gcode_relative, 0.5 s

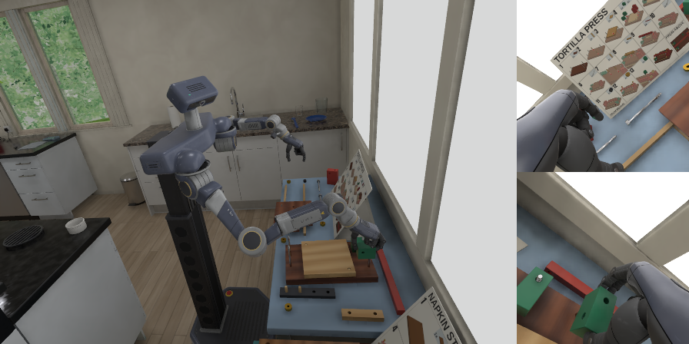R 678 -209 129, 0 2 -100, 100 6 1, 57, tips 15 10 124, 24 82 125, 6 82 125, -10 43 56, -22 41 51. L 414 358 244, 0 0 -100, -98 17 0, 43, tips 15 -7 125, 15 -87 125, 6 -43 74, -10 -40 66, -22 -39 59. Base. Camera 502 -1082 887, -19 88 -43, 98 15 -13

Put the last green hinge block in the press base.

T1 G91 G1 X0.5 Y1.5 Z-5.3 A0.0 B0.0 C0.0 S41.9
T2 G91 G1 X-0.3 Y0.0 Z0.1 A0.0 B0.0 C0.0 S43.2
